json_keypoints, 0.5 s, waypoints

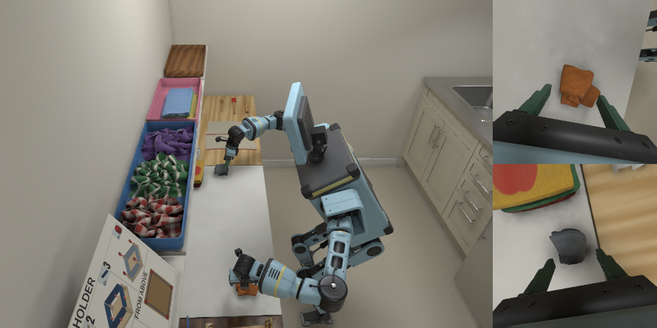R 543 -401 64, 30 0 -95, -1 -100 -1, 77. L 468 385 61, -1 -32 -95, -100 -1 1, 86. Base. Camera 516 1232 1348, -5 -78 -62, -100 4 2
{"right": {"points": [506.5, -401.0, 178.3, 543.2, -351.9, 64.2, 541.9, -449.3, 63.5]}, "left": {"points": [468.5, 423.2, 175.3, 414.9, 384.9, 61.9, 520.8, 385.6, 61.1]}, "base": [0.0, 0.0, 0.000]}

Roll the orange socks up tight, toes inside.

{"right": {"points": [517.4, -401.8, 139.6, 554.8, -352.3, 25.9, 553.5, -449.6, 24.8]}, "left": {"points": [467.6, 411.5, 139.5, 414.0, 375.0, 25.5, 520.0, 374.7, 25.0]}, "base": [0.1, 0.0, 0.000]}
